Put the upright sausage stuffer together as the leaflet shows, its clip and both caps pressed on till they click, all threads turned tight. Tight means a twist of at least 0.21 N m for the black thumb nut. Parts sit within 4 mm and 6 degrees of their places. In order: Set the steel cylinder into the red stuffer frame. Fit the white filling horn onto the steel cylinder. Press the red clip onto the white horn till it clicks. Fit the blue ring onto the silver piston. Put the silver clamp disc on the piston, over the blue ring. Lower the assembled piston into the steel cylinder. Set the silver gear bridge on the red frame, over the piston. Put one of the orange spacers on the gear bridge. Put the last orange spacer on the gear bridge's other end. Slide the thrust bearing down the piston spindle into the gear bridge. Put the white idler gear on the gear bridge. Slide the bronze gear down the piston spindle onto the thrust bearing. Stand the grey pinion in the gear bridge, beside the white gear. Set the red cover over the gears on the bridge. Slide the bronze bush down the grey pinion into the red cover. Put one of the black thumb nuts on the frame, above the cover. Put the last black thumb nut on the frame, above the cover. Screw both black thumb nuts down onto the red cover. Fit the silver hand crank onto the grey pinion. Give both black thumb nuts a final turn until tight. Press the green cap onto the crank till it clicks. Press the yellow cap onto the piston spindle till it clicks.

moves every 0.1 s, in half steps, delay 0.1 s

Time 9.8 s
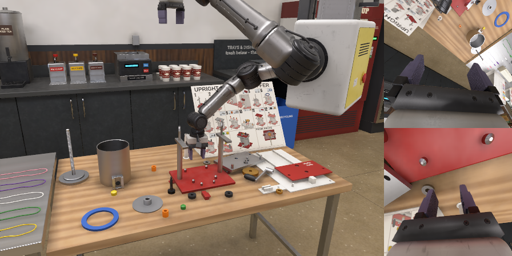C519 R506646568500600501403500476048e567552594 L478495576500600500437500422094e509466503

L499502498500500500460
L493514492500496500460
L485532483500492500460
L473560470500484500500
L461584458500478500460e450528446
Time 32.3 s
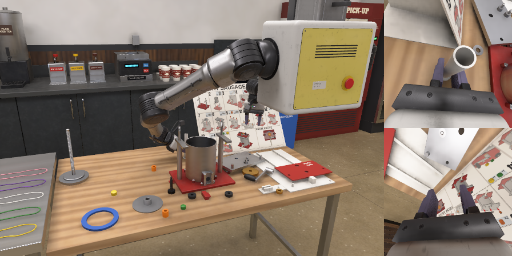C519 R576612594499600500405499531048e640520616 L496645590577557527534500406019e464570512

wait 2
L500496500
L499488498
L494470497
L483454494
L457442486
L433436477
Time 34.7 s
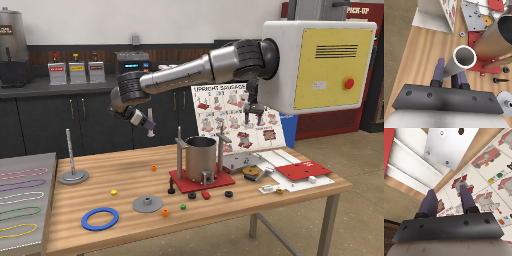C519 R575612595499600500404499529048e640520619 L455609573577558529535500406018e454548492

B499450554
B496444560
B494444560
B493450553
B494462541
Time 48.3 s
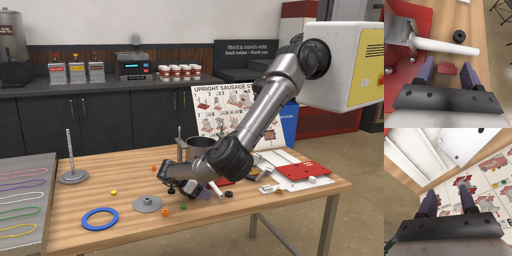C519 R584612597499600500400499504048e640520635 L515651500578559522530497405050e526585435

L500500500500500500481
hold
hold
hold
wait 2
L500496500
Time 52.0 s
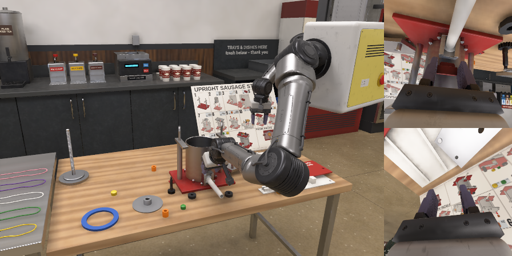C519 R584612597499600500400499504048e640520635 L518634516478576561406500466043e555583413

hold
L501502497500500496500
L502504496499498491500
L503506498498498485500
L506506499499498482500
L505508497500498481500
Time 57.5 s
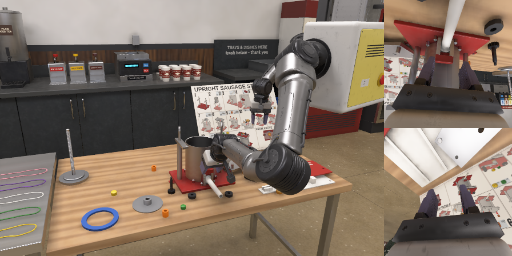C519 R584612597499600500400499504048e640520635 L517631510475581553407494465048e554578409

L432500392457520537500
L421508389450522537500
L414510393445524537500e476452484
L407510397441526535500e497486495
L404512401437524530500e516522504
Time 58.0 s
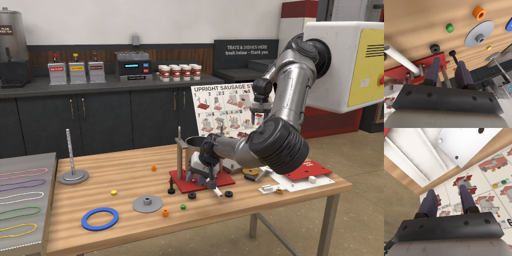C519 R584612597499600500400499504048e640520635 L496631480454586522412453498035e548560400

L399514411434524525500e501534518
L391518425432524522500e456516528
L381522444429522517500
L375524462426520513500
L378522474431518508500
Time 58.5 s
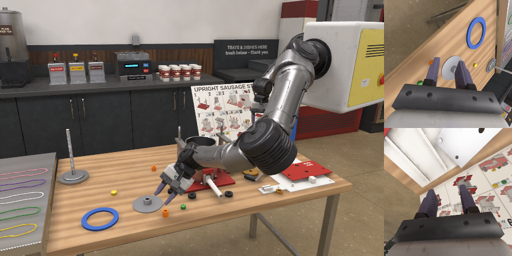C519 R584612597499600500400499504048e640520635 L472635461440579487425449543035e539562405

L386520479433514505500e414516579
L386518479434512502500e449556583
L385520482433510497500e476586593
L410520488444508496500e482574587
L440514496460506496500
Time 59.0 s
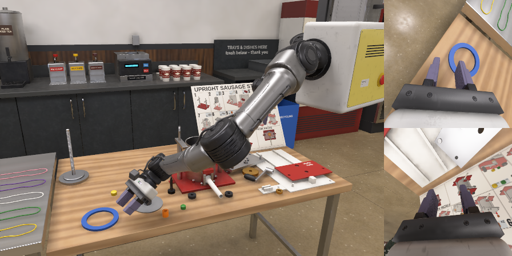C519 R584612597499600500400499504048e640520635 L440640454433558453434484574035e521571426

L468508498477504497500
L487504498
L498502501
hold
hold
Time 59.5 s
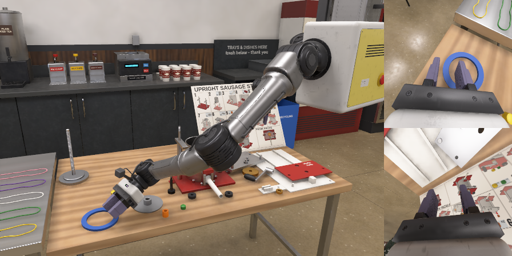C519 R584612597499600500400499504048e640520635 L432642454433550445436500577035e518577435

hold
L499508498
L495516496
L489526493
L486532492
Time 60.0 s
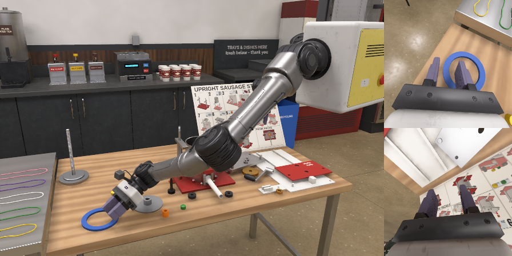C519 R584612597499600500400499504048e640520635 L431644453433550445436500577035e518578436

L488532491
L491526493500498500489
L494516494
L495510496
hold
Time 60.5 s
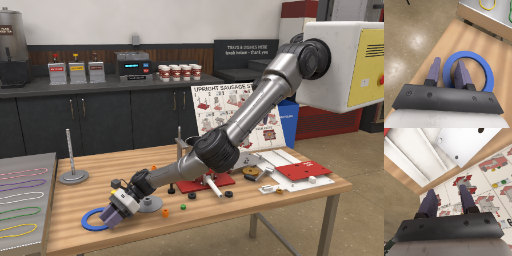C519 R584612597499600500400499504048e640520635 L428651451434550444436500577028e518582442

hold
hold
L500500500501500502484
hold
L500500500
hold
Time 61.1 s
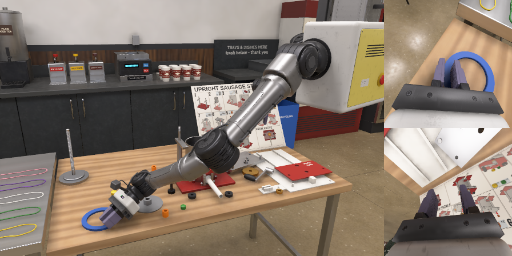C519 R584612597499600500400499504048e640520635 L428651451433550444436499577016e518582443

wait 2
L500494500
L500486500501502497500
L498466501
L497446499
L497422499
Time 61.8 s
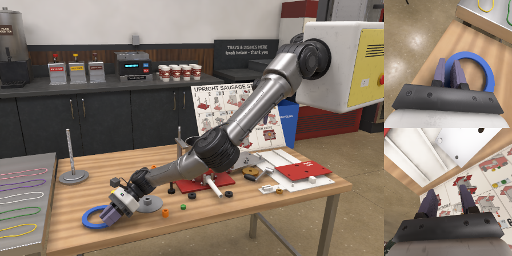C519 R584612597499600500400499504048e640520635 L428648451433551445436500577015e517580440

L499412498
L499424498
L500450500
L501476502
hold
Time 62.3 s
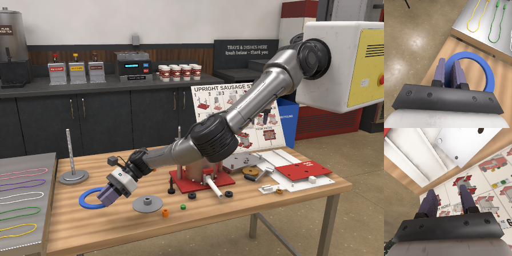C519 R584612597499600500400499504048e640520635 L428630451433551445437500577015e514567430

hold
hold
B501504496
B504514485
B508529469
L490494499 B511544455
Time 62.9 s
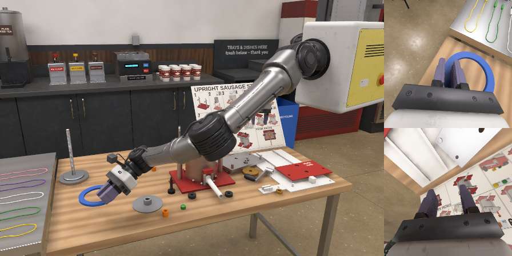C519 R584612597500600500400500506048e640520634 L426629454433551446438500578015e511567431

B512554445
B511557442
B508554444
B505545453
B502532466
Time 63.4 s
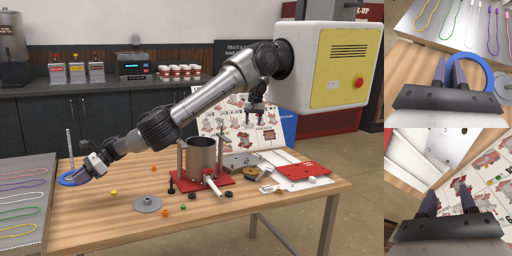C519 R576612595499600500403499524048e639520621 L393628484424550460453500588015e474567446

B500516483
L507504500
hold
hold
hold
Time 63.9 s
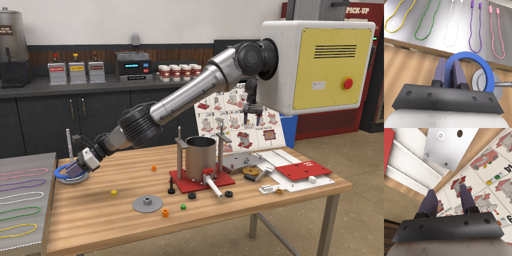C519 R575612594500600500405499530048e638520616 L386629494421551465459500591015e462567451

hold
hold
hold
hold
Le517526497
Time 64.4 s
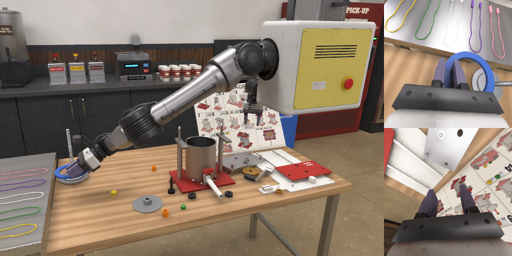C519 R574612594499600500405499530048e639520616 L386629494421551465459500591015e463567451

Le530546496
Le536552498
Le536552502
Le538552505
Le533544508
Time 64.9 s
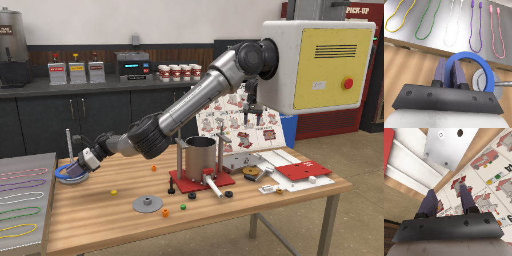C519 R574612594499600500405499530048e638520616 L385629494422551465459500591015e471579451

hold
hold
hold
hold
hold
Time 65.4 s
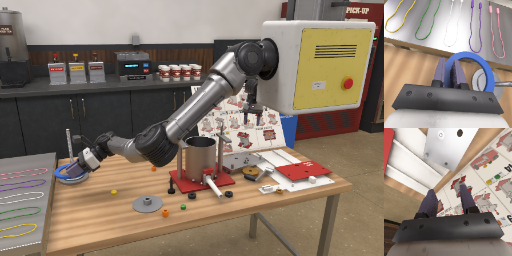C519 R574612594499600500405499530048e638520616 L385629494421551465459500591015e474582452

L500484500500502500500
L500462500500504500500
L498430501500506500500
L498406504500508500500e486462464
L496388505502508499500e484456465
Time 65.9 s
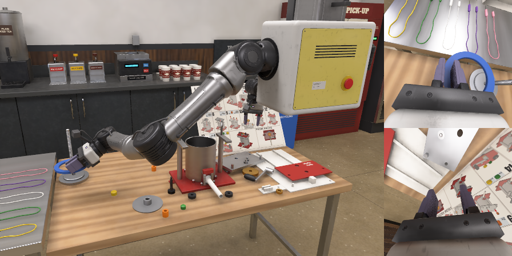C519 R574612594499600500405499530048e638520616 L386621494420551467462500592015e472578448

L496384505502510499500e482452466
L493382511500514500500e480450474
L485388523500518500500
L474408546500524500500
L462434566500528500500
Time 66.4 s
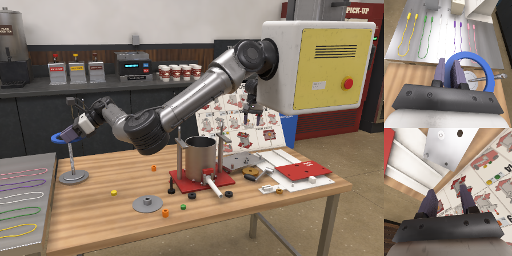C519 R574612594499600500405499530048e638520616 L384591497417551477473500596015e468566440

L452472584499530503500
L449508590499530503500
L456544575501524502500
L467568554503516501500e493526551
L485594530
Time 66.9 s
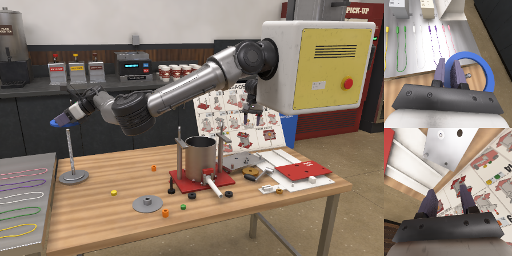C519 R574612594499600500405499530048e638520616 L372586517414550497497500600015e458557451

L496610514
L501614502
L502614499
L503614501
L504616502
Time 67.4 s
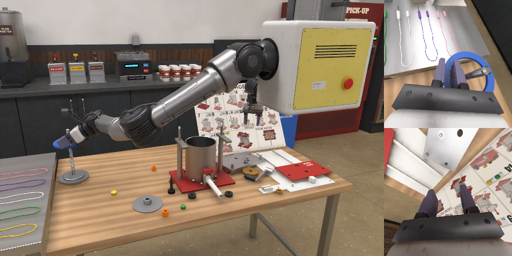C519 R574612594499600500405499530048e638520616 L369613521414550500500500600015e462571461

L505612501
L504604500
L504580500
L503552501
L503526501
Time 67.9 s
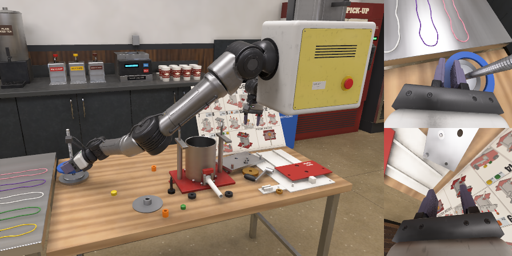C519 R574612594499600500405499530048e638520616 L370639521413550500500500600015e468583474

hold
hold
hold
L498504501
L497508499
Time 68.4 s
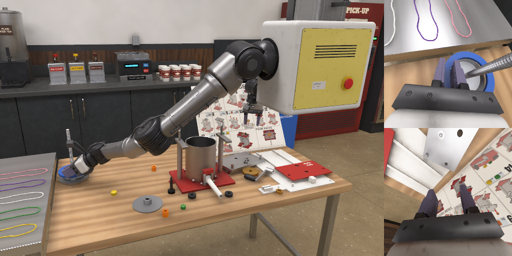C519 R574612594499600500405499530048e638520616 L370642521414550500500500600015e469584476

L498512501497502499500
L498516501
L498518501499500498500
L500516500
L500510500
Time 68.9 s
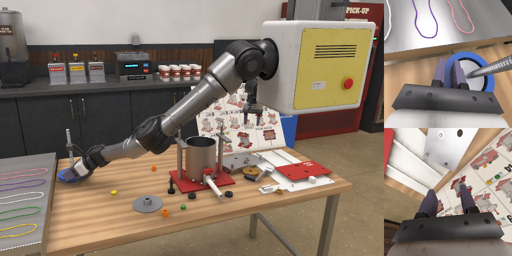C519 R574612594499600500405499530048e638520616 L369646521414551500501501600015e469585480

L499506498
hold
L500502500
hold
hold
L500502500500500500510
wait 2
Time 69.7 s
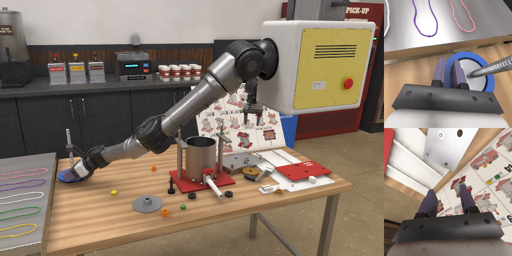C519 R574612594499600500405499530048e638520616 L369647521414551500501501600017e469585481

hold
hold
hold
L506492499
L513480499
L524462493e503498438
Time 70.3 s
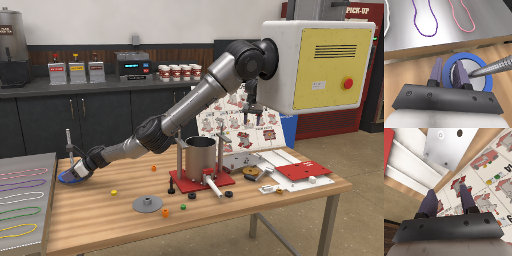C519 R574612594499600500405499530048e638520616 L370646521414551500501501600025e469585480

L535450484498500501524
L549448462
L561454438
L572462421
L578468415501500502500e528462379
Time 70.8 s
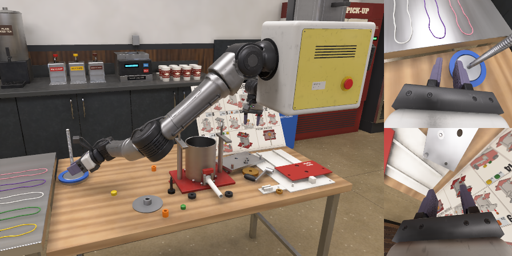C519 R574612594499600500405499530048e639520616 L383634512414551500501501600025e471578450

L584474418e542468390
L591482421501500502500e551474398
L596488427499500503500
L601492431499500503500
L605498443
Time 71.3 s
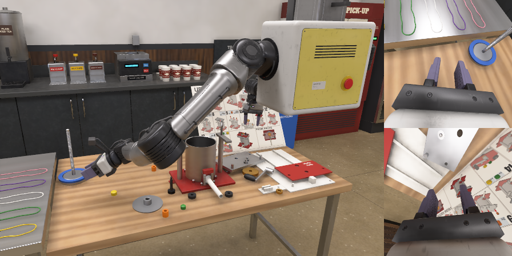C519 R574612594499600500405499530048e638520616 L404629493413550501501501600037e481572428

L610508454501500502500
L613520471
L616532488499500503500
L615538502
L613540507501498502500
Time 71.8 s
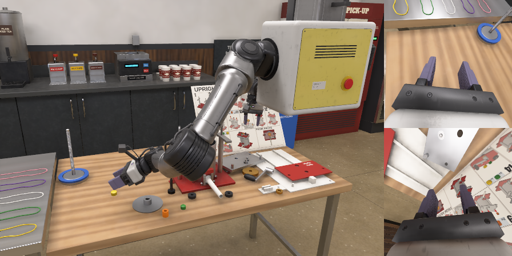C519 R574612594499600500405499530048e638520616 L436633483412548501502501600049e503576414

L606538507501498502500
L596536506501500502500
L571526507
L542516505
L517506502
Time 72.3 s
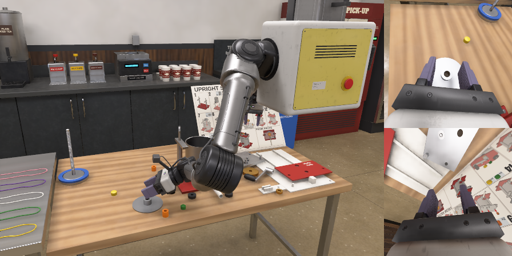C519 R575612594500600500405499530048e638520616 L460641485412547501501500600049e518583414

L504504500
hold
hold
L496506500
L491512501
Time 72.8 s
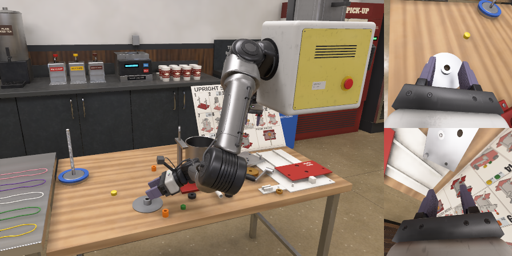C519 R574612594499600500405499530048e638520616 L461642486412547501501500600049e518583414

L486522504
L483530503
L483530503
L487524501501500502487
L491516501
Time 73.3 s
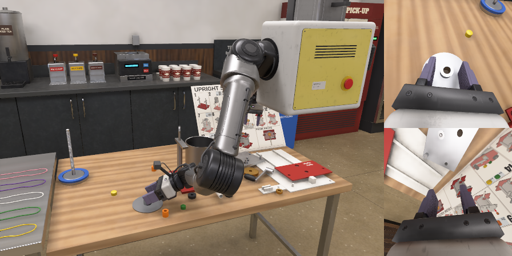C519 R574612594499600500405499530048e638520616 L457648486412547501501500600049e517587417

L496510500
hold
hold
L500500500499500498481
hold
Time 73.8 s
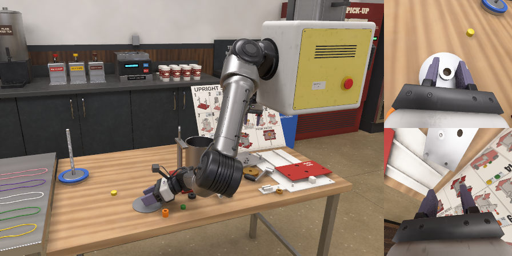C519 R574612594499600500405499530048e638520616 L456650486411546501501500600032e517587418

hold
hold
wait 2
L500496500
L500488500500498500500
L494468501
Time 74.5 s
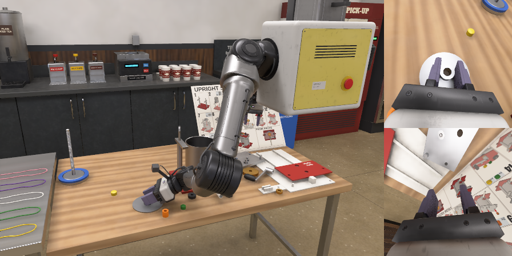C519 R574612594499600500405499530048e638520616 L456649486412547501501500600029e517587418

L487448505
L471426515
L456412524
L444404531
L439404534
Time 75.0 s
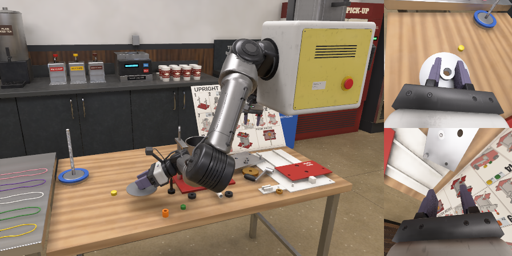C519 R574612594499600500405499530048e638520616 L448630491412547500500500600029e508581416

L438404537
L436406538
L432410538
L427414541
L423416543
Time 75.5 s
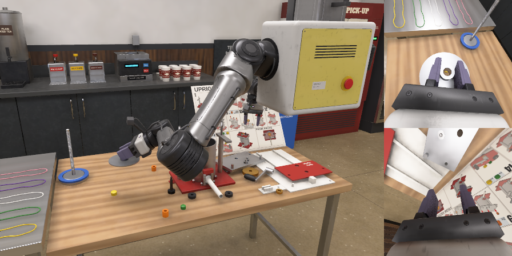C519 R574612594499600500405499530048e638520616 L430606500412547500500500600029e490574421

L421418544
L423420543
L421424544
L416438547
L409452551
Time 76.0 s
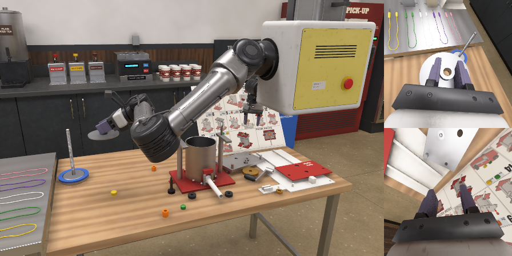C519 R574612594499600500405499530048e638520616 L411588511412547500500500600029e476568430

L404472554
L401490556
L399508557
L401520556
L408524549
